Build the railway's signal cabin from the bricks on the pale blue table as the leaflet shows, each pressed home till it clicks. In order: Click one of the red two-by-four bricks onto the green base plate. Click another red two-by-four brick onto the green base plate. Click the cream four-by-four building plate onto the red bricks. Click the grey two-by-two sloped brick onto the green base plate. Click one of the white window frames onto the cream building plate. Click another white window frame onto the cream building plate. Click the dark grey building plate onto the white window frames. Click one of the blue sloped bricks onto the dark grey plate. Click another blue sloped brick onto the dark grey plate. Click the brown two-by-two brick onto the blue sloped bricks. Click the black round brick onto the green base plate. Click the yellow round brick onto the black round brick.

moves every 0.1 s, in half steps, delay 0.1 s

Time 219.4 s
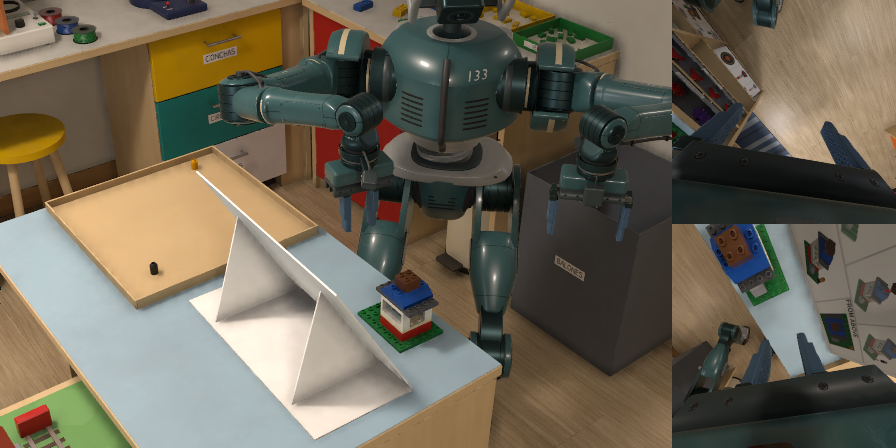C534 R503740601500600499407500463036e449702651 L610748602500600500599500483110e672705641

R430502585502516500500e426502574
R430502585502518500497
R428502585502518500500
R426502585502516500500
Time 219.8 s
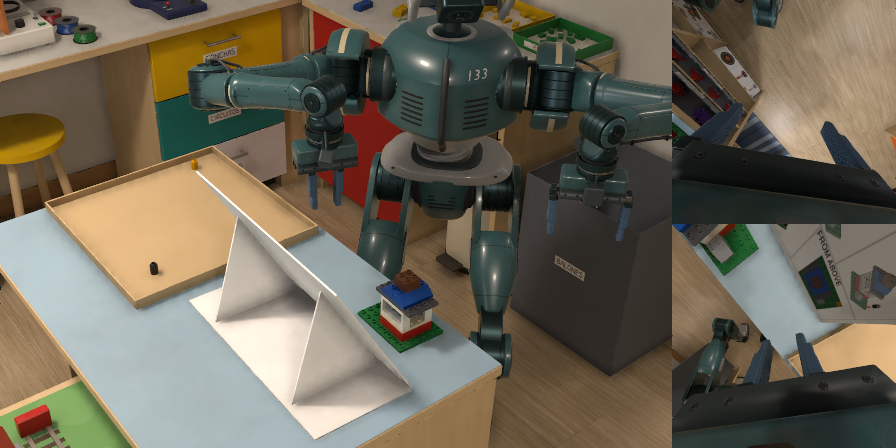C534 R488741620500600499403500476033e433704668 L610748602500600500599500483110e672704641

R425504580502516500500
R421506578502518500496
R416506573502518500500
R413506566502516500500
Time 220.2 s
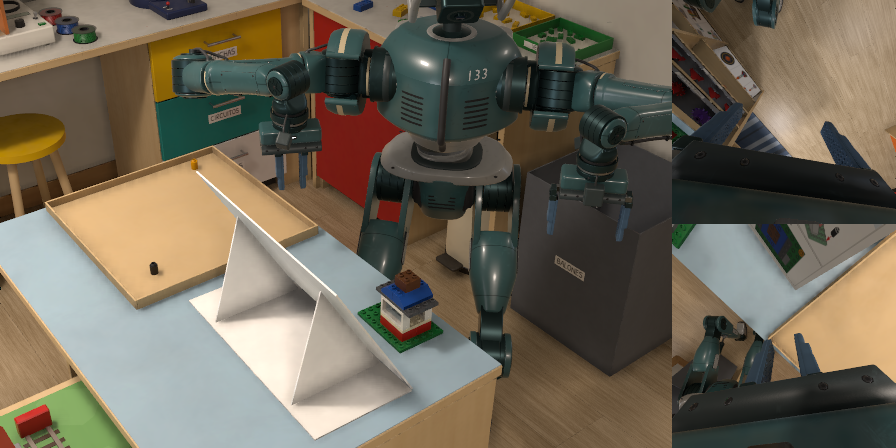C534 R474741635500600500401500487029e425707685 L610749601500600500599500483110e672704641

R409510555502516500500
R403514544502518500500
R399516523500518500500
R398520501500516500500
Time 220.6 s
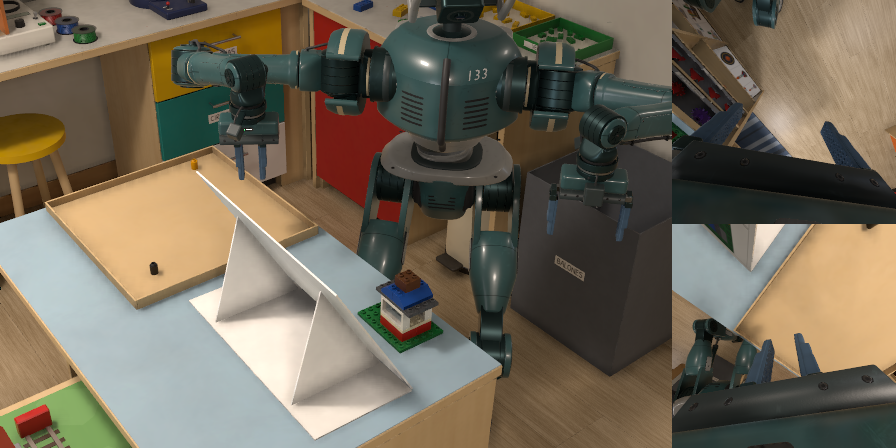C534 R453744646501600500400501499029e421712707 L610748602500600500599500483110e672704641

R401522473502516500500
R409524450502516500500
R421526431500516502500
R428526422500516502500
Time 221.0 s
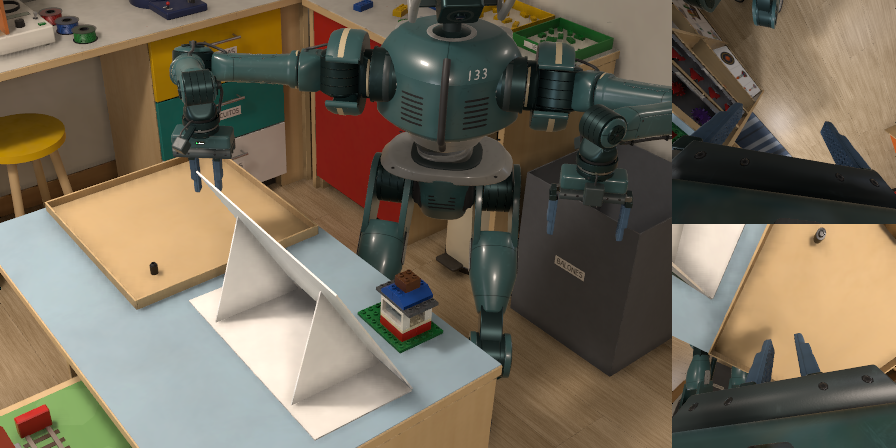C534 R431749637501600501401501513029e421714708 L610748602500600500599500483110e672704641

R433526417500512502500e506492432
R436526416498506502500e508490428
R437524420498502502500
R445528430
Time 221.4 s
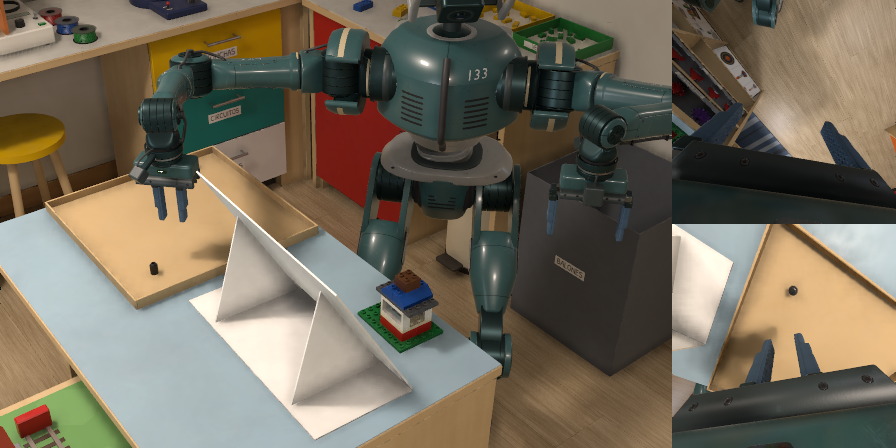C534 R416755620501600501402501519029e423712693 L610749602500600500599500483110e672704641

R461532446
R476534465
R489524482
R497514491
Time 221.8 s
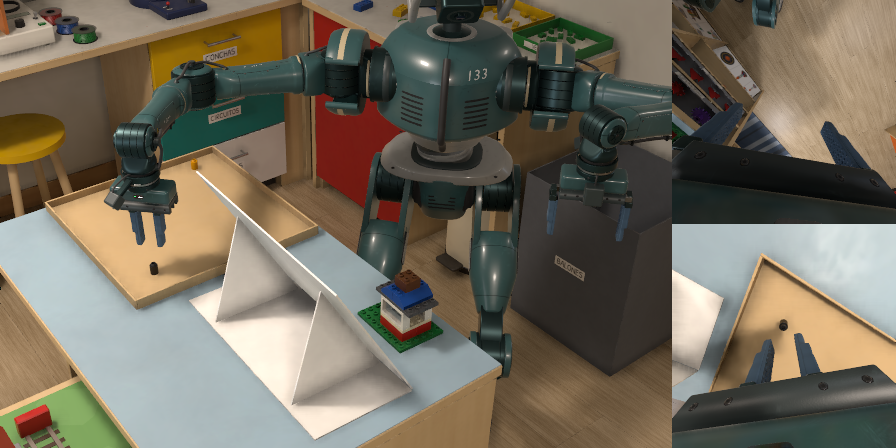C534 R410761612501600501402500519029e425714685 L610748601500600500599500483110e672704641

R501506496
R500504498
hold
hold
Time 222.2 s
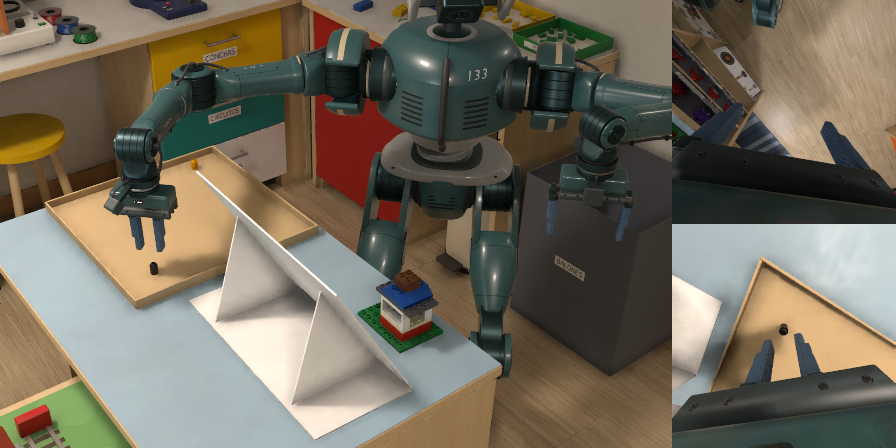C534 R410762612500600500402500519029e425714685 L610748602500600500599500483110e672704641

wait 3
R502520500
R502540500
R500548502500498500500
R500544500
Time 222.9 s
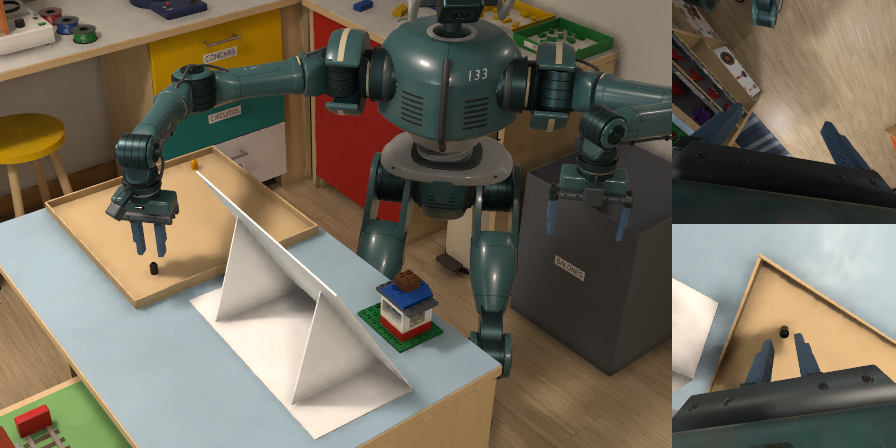C534 R410767612500600501402500519029e425715685 L610748602500600500599500483110e672704641

R502534500
R502524500
R500510500
hold
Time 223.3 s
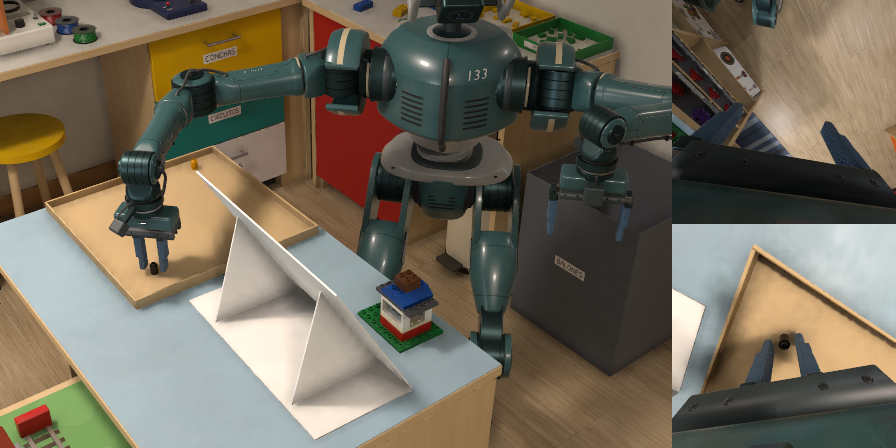C534 R410775612500600500402500518029e424718686 L610748602500600500599500483110e672704641

R500500498500500500471
hold
hold
hold
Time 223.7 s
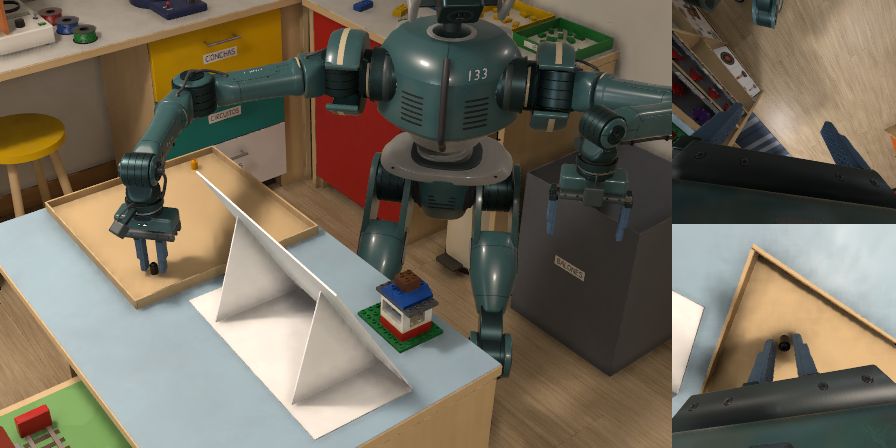C534 R410775612500600500402500518016e425718685 L610748602500600500599500483110e672704641

hold
hold
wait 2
R502474502
R505446507
